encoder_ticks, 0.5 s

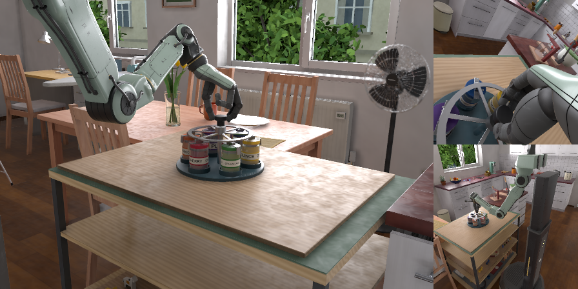R joints -16 24 96 -34 -101 54, 673 62 181, 1 1 -100, 64 -77 0, 31, tips 19 30 148, 31 80 150, 8 82 150, -13 49 75. Torso joints 772. Base. Camera -305 -811 457, 71 65 -27, 67 -74 1
1866,2326,3136,1663,903,2663,31,19,30,148,31,80,150,8,82,150,-13,49,75,772,0,0,2048

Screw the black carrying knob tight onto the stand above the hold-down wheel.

1851,2367,3070,1613,830,2803,33,19,29,148,31,81,150,8,83,150,-13,49,76,772,0,0,2048
